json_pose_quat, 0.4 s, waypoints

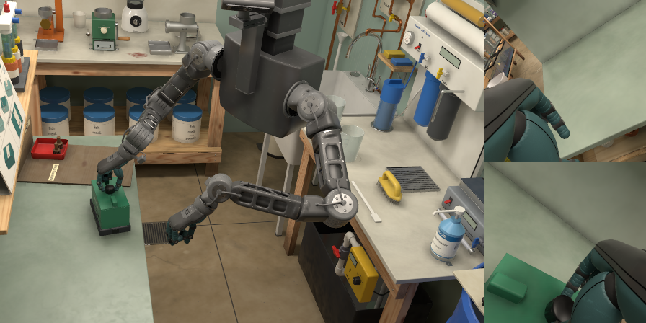R 467 -254 137, -1 -1 -100, 85 -53 0, 18, tips 16 24 125, 15 68 125, 6 45 63, -10 43 56. L 503 151 190, 1 0 -100, -90 44 -1, 16, tips 15 -25 124, 16 -68 125, 6 -43 74, -10 -40 66. Base. Camera 1422 1079 1342, -66 -52 -54, -68 73 12
{"right": {"position": [0.467, -0.254, 0.137], "rotation": [0.000, 0.875, 0.484, -0.005], "gripper": 0.018, "thumb": [0.016, 0.024, 0.125], "index": [0.015, 0.068, 0.125], "middle": [0.006, 0.045, 0.063], "ring": [-0.010, 0.043, 0.056]}, "left": {"position": [0.503, 0.151, 0.190], "rotation": [0.003, -0.531, 0.848, -0.002], "gripper": 0.016, "thumb": [0.015, -0.025, 0.124], "index": [0.016, -0.068, 0.125], "middle": [0.006, -0.043, 0.074], "ring": [-0.010, -0.040, 0.066]}, "base": [0.000, 0.000, 0.000]}

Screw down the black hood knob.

{"right": {"position": [0.466, -0.254, 0.137], "rotation": [-0.004, 0.603, 0.798, -0.005], "gripper": 0.022, "thumb": [0.015, 0.021, 0.124], "index": [0.015, 0.071, 0.125], "middle": [0.006, 0.044, 0.063], "ring": [-0.010, 0.042, 0.056]}, "left": {"position": [0.503, 0.150, 0.190], "index": [0.015, -0.068, 0.125]}}
